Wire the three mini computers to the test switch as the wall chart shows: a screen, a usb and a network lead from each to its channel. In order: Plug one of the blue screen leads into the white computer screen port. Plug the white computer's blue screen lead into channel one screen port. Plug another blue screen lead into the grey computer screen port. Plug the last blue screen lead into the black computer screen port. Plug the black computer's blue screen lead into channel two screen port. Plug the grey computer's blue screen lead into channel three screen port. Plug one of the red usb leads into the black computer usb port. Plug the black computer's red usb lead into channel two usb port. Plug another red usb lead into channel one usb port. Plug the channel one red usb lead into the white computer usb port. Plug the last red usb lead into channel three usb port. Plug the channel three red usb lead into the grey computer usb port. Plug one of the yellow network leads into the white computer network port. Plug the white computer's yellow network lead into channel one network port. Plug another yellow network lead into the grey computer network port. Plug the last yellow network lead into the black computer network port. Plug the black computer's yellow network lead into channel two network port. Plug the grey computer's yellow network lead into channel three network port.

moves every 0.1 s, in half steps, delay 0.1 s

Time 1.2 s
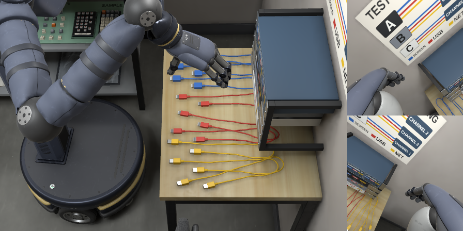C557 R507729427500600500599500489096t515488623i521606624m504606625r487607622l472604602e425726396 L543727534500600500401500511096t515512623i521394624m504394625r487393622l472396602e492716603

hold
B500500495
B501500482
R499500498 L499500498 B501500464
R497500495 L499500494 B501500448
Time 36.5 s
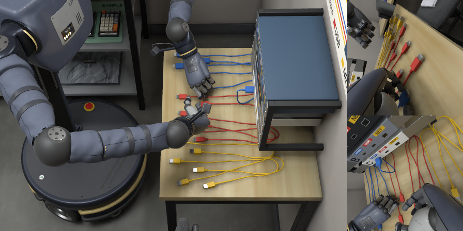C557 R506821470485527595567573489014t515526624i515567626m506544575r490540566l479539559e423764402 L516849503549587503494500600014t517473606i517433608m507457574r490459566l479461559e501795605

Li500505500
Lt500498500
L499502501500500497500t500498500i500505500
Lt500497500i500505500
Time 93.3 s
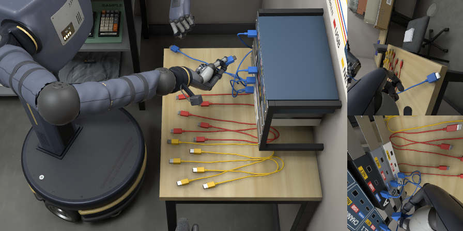C557 R529792485578487562514599503000t514537624i516556626m507545563r490543556l478542551e431733418 L504830549546587481538500593019t517477606i517429607m506457574r490460566l478461560e463768650

R534482500514528520500
R541488501514528517500
R538494501510524513500
R530496501507518510500
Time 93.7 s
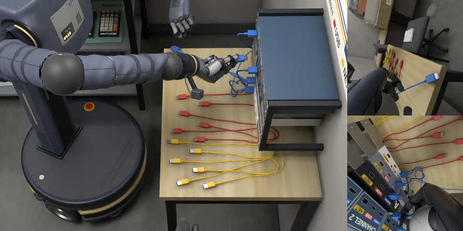C557 R537788484590494543502599511000t514537624i516556626m507545563r490543556l478542551e435724430 L504829549547587481538500593019t517477606i517429607m506457574r490460566l478461560e463768650

R516498501503510506500
R504500499501504501500
R499500499
hold
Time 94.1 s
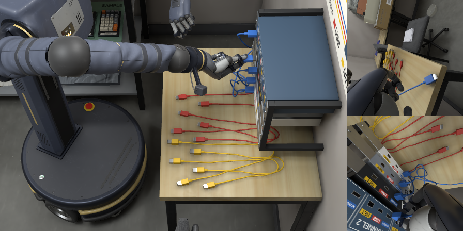C557 R540788484593496537499599514000t514537624i516556626m507545563r490543556l478542551e437722433 L504829549547587481538500593019t517477606i517429607m506457574r490460566l478461560e463768650

hold
R506500503499500504500
R513498501499502507500
R514496500
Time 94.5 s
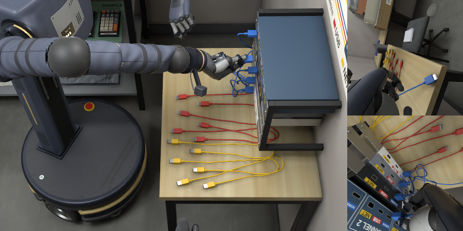C557 R542788484593498537497599513000t514537624i516556626m507545563r490543556l478542551e438720437 L504829549547587481538499593019t517477606i517429607m506457574r490460566l478461560e463768650

R511498500
R511500497
R511500497
R508500497
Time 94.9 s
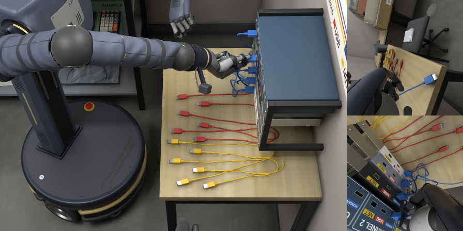C557 R543788484593499537496599513000t514537624i516556626m507545563r490543556l478542551e439720439 L503829549547587481538499593019t517477606i517429607m506457574r490460566l478461560e463768650

hold
hold
R507498499
hold
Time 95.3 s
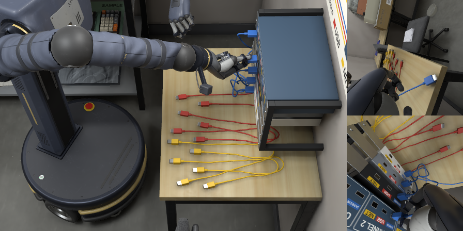C557 R543788484593499537496599513000t513537624i516556626m507545563r490543556l478542551e439720439 L503829549547586481538499593019t517477606i517429607m506457574r490460566l478461560e463768650

R507498499501502501500
R510498499508500500500
R513496498513500498500
R520496497
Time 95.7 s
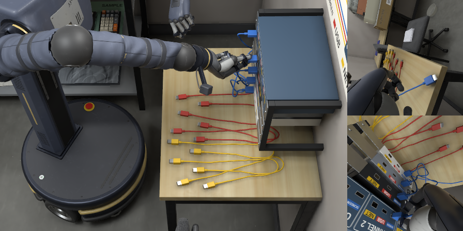C557 R544788484593497537495598518000t513538624i516556626m507545563r490543556l478542551e439722437 L503829549547586481538500593019t517477606i517429607m506457574r490460566l478461560e463768650

R525496497504502499500
R528496497
R531498497
hold
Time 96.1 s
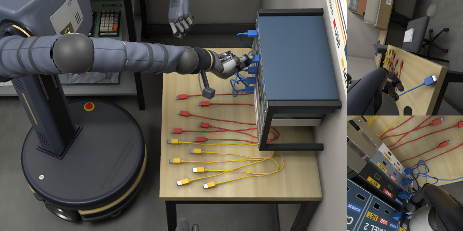C557 R545788484593497537495598520000t512538624i516556626m507545563r490543556l478542551e440723437 L503829549547586481538499593019t517477606i517429607m506457574r490460566l478461560e463768650

hold
hold
hold
R516496498 L500512497500506503500
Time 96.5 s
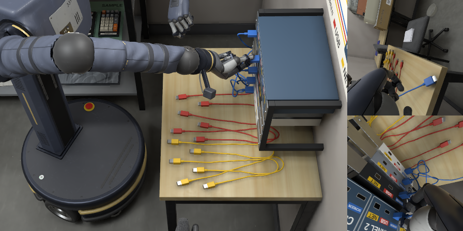C557 R545788484593497537495598520000t512538624i516557626m507545563r490543556l478542551e440723437 L503829549547586481538499593019t517477606i517429607m506457574r490460566l478461560e463768650

R507496499 L493522493500514503500
R501496501 L483534486500522503500
R496496501t507533485i508463480 L473542482501528501500
Rt505521491i505475488m500500502r500499502l500499501 L469546480501530501500
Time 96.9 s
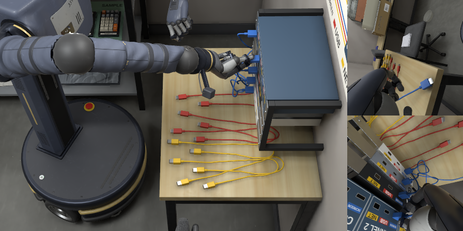C557 R545788484593497536496598520000t513538624i516557626m507545563r490543556l478542551e439723436 L500834547543587476549500587019t517477606i517429607m506457574r490460566l478461560e467769648

R499498501500500500500t502498499i501499497m500499504r500499504l501499503 L470548485501526501500
Rt501482501i499517499m500499506r500497507l501498507 L482548490500516500500
R497498500500502500500t501479501i499520499m500499509r500498508l501499505 L491548497500508500500
Rt501481500i499520499m499499508l500499503 L496538499
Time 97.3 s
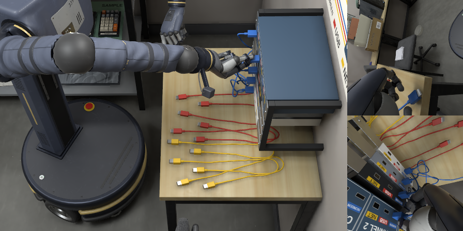C557 R545788484593497536496598520010t514529624i516564625m507544568r490541561l479540555e439722437 L495845543538587470562500578019t517477606i517429607m506457574r490460566l478461560e473772644

R496500499t501493500i500508500m499500507r500500502l500500502 L499524499t500496500i500504500
R484502493497494497500i500501500m499500505r500500502 L500512500t500495500
R467502488493486493500i500498501r500500501l500500502 L501504501499500499500i500505500
R455502481490480487500t500501500i500498500m500500501 Li500504500
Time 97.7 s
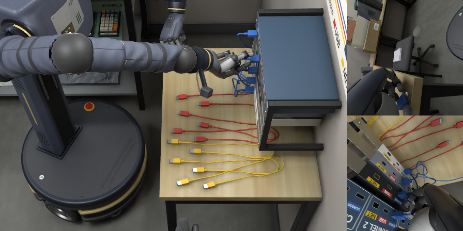C557 R542788483592496538497598518028t515517625i515577625m506543576r490540566l479540558e437723432 L495850543538587470563500578014t517473606i517432607m506457574r490460566l478461560e474773644

R449502478490476482500t500506500i500497500m501500498l500500501 Li500504501
R455504481490474479500i500495500 L500500500499498499500t500498500i500504500
R463504486490474476500 Lt500498500i500505500
R472502492490472473500t500505500i500495500m500500499 Lt500497500i500505500
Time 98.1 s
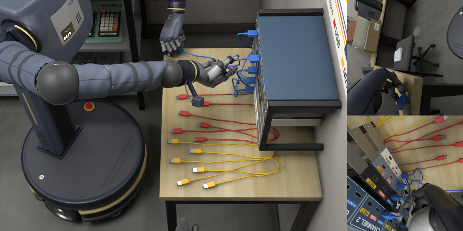C557 R531788479582486556510599510020t515523625i515573625m507543575r490540566l478540559e429733416 L495849543539587469562500578009t517471606i518437608m506457574r490460566l478461560e473772644

R473502493490472473500i500495500 Li500500501
R474502492490472476500i500495500 L500502500499500499500t501497498i501504498m500500499r500500499l501500499
R474500492489472480500t500508498i500493498m500500499r500500499e477534472 L500498500t501492496i501508496m500500497r500500497l501500497
R476500493487472482500t500501500i500498500m499500500r500501500e481518482 L500484500501504496500t501488494i502512493
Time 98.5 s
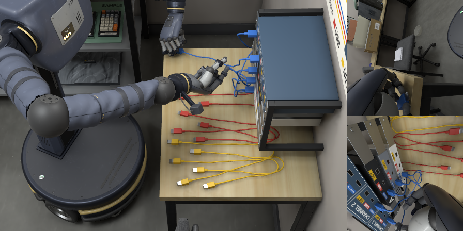C557 R525788478565478573525597506013t515527624i515567625m506543574r490540566l478540559e423744406 L495849543539586469562500578007t518470606i518438607m506457573r490460565l479461559e473772644

R475500495486472483500r500500501e484508487 L501468496504506493500t501490496i502510495m500500497r500500497
R474498495483472486500m500500501r500500501e487500493 L501460484508510489500t500493497i501508497m500500497r500500497l501499497
R474496492480470489500 L503462472511514486500t500495498i501506498m500500497
R476498493480470492500 L504470459514516480500m500500497r500500497e549498467
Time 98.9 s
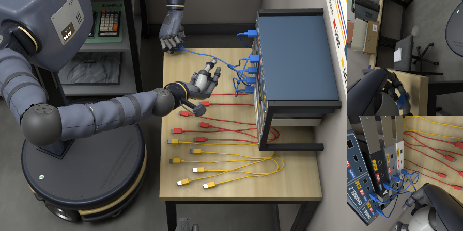C557 R518788477546482587535594501013t515527625i516567626m506543574r490540567l478540559e420744404 L495842540544585470567491573007t517469607i518438608m506456569r490460561l479460555e475772643

R477500495479470493500 L507478450515518476500m500500497r500499497l500500498e562496454
R480504497477470495500 L508480446515520473500m500500497l500500498e566500444
R482510499477470495500 L505482446515520476500
R483518503480468492500 L507480445515520476500m500500497r500499498l500499498
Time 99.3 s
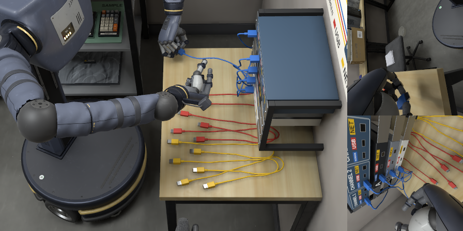C557 R513789477524496597540592494013t515527625i516567626m506543574r490540567l478540559e420740406 L497837529555579473573470561007t517469607i518438608m506456565r490459559l479460553e489772632

R486528506480468489500 L507482445515520476500
R489540509482468487500 L508482446515520473500
R492546511483468486500 L508482446515520473500m500499499r500499499l500499499
R493552516486468486500 L507482448515520476500
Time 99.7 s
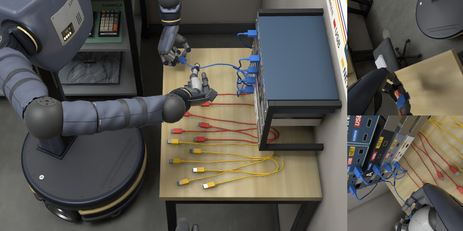C557 R510796478503507600548587492013t515527625i516567625m506543574r490540567l478540559e425744408 L499834519564572472574452547007t517469607i518438608m507456563r490459557l478459552e501771615

R494554514487468485500e534530514 L507482448515520476500
R493554516486468483500 L507484445514520474500i501507497m500499500r499499499
R493554516484468485500 L508484446514520474500
R493554516484468485500 L507482448517520474500
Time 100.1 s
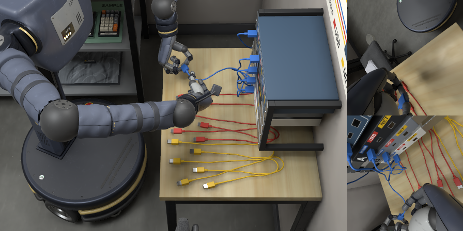C557 R507810482478520595561579497013t515527625i516567625m506543574r490540567l478540559e432751411 L501829506573561469568432528008t517469607i518438608m506455563r490458556l478459551e509767597

R493552516484470485500 L507482450515518476500
R494542514487476487500 L504486459511514480500
R496530510491482492500e513526507 L503492472508512486500
R497516506496490496500 L501496487
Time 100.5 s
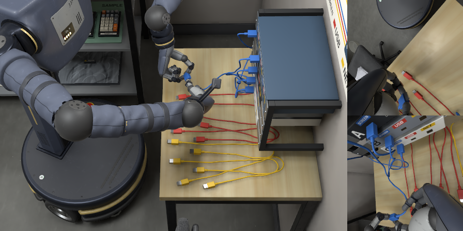C557 R506820484463531588568573503013t515527625i516567626m506543574r490540567l478540559e437756414 L503826497578553466559421513008t517469607i518438608m506455563r489457556l478459551e511764583

L500498497
hold
hold
R497502509500494497500
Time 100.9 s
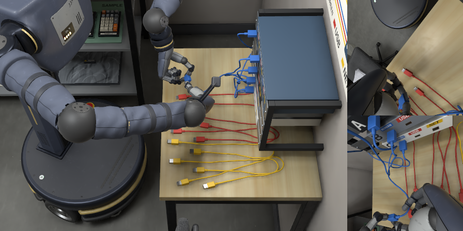C557 R505820485462532587568573503013t515527625i516567625m506543574r490540567l478540559e437757414 L503826496578552466559420513008t517469607i518438608m506455563r489457556l478459551e511764582

R496506518499490496500
R495510528497486494500
R492512534497486494500t500506500i500496500
R489512531499490496500i500495500
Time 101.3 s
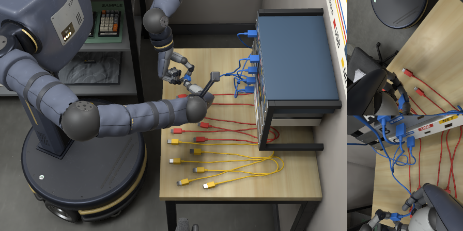C557 R504823490455535583571570508012t515528625i516566626m506543575r490540567l478540559e440759416 L503826496578552465559420513008t517469607i518438608m506455563r489457556l478459551e511764582

R487510524t500506500i500495500
R490506513t500506500i500494500
Ri500495500
Rt500505500i501494500 Lt500493497i501508496
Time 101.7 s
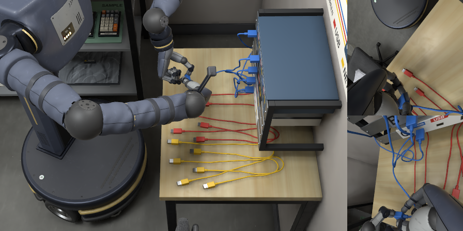C557 R502824493454535582571570510001t515535625i516560626m506543575r490540567l478540559e440759417 L502826497578552465559420513008t517469607i518438608m506455563r489457556l478459551e511764582

Rt500501500i501497500 Lt500495497i501507497
R499500501503502500500t501515495i502485495m500500498r500500498l501500499 Lt500494497
Rt503528488i505472487m500500497r500500497l501500498 Lt501493497i502509496
Rt504537481i507464480m500500497 Lt501491496i502510495
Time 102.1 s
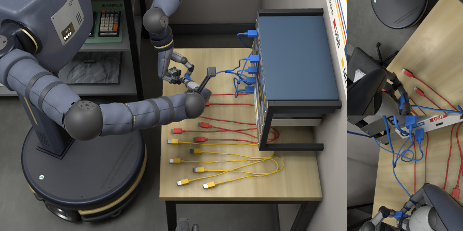C557 R502824493455534583571570510000t515537625i516558626m506544573r490540565l479540558e440760416 L503826497578552465559420513008t518469607i518438608m506455563r489457556l478459551e511764582

Rm500500497r500500497l501500497 Lt500493497i501508496
Rm500500497r500500497 Lt500497499i500503499
Ri507466481m500500497r500500497l500500498 Lt500501500i500499500
Rm500500497r500500497l500500498 L501500499t500503500i500498500
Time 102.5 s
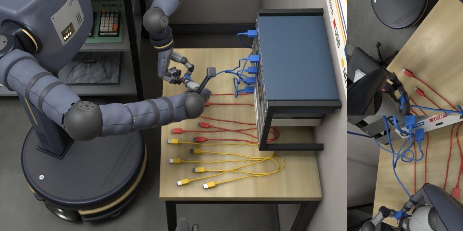C557 R502824493455534583571570510000t515538624i516557626m506544569r490540561l479540555e440760416 L503826497578552465559420513009t518470607i518438608m506455563r489457556l478459551e511764582

L501500499499502499500t500504500i500496500
Rm500500497r500500497l500501498 Lt499505500i499496500
L497500503t499505500i499493500m500501505r500500503l500501504
L487492507m500502507r500501504l500501503
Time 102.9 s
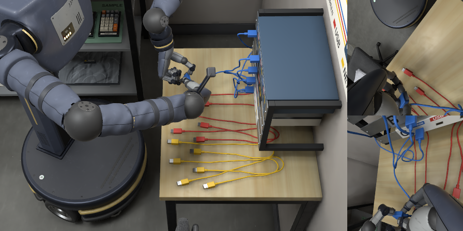C557 R502824493455534583571570510000t515538624i516557626m506544567r490540559l479540553e440760416 L503826496578552464559420513016t517475607i517433608m506455564r489458556l478459551e511764583

Rm500500497r500501498l500501498 L477484511m500502507r501502507l501502506
L466476514m500500506r500501504l500500503
L461474517501498501500m500500505r500499504l500500503
Rm500500498r499501499 L466478514r500500502l500500502
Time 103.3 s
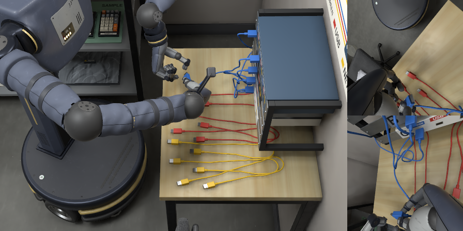C557 R502824493455534583571570510000t515538624i516557626m506545565r491541557l478541551e440760416 L496821499578552465559420513019t517477607i517429608m506457572r490459563l478460557e511761583

L477486509r500500502
L489492506
Rm500500499r500502499 Lr500500501l501500501
L500500500r500501501
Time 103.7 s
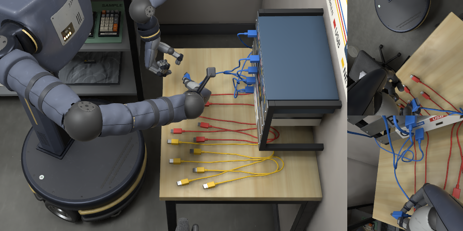C557 R502824493455534583571570510000t515538624i516557626m506545563r490542556l478541551e440760416 L493819501578552465559420513019t517477607i517429608m506457574r490459565l478460559e511760583

hold
R501498499501502501500 Lr500501501l500501501
R504494493504508501500
R508490489509514503500
R511484483514522506500
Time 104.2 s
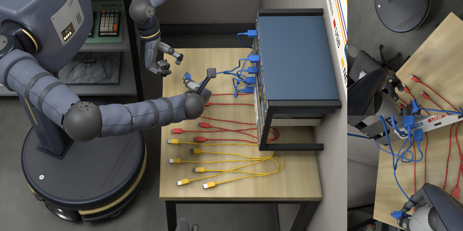C557 R503823492458532585571570508000t515538624i516557626m506545563r490543556l478541551e439760415 L493819501578552465559420513019t517477607i517429608m506457574r490460566l478461560e511760582

R515480476517528508500 L499500499500498500500t500499500i500501500
R517476472520530508500 L504502493497494503500t500497499i500503499l501500499
R517476474520532508500e472506475 L508506486493488507500t500498500i500502500l501500500
R517476474520532508500e470500476 L514512477487480513500t500496499i500504499m500500499r500500499l500499499
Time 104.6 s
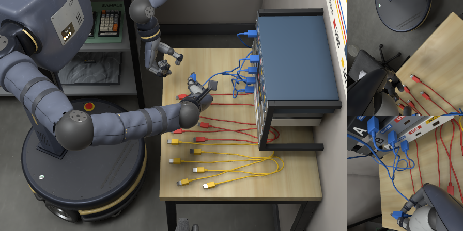C557 R507818487475518595568573504000t515538624i516557626m506545563r490543556l478541551e433762409 L494820500578553467560422516017t517475606i517431608m506457574r490460566l479461559e511761582

R517476474518532507500 L518516470483476517500t501500500i500501500m500499500r500499500l500499500
R517478474518532507500 L521516467482474519500
R517476477520530508500 L521516467482472519500t500501500i500499500m500500501r500500501l500500501
R517476477521530510500 L520516469482472519500
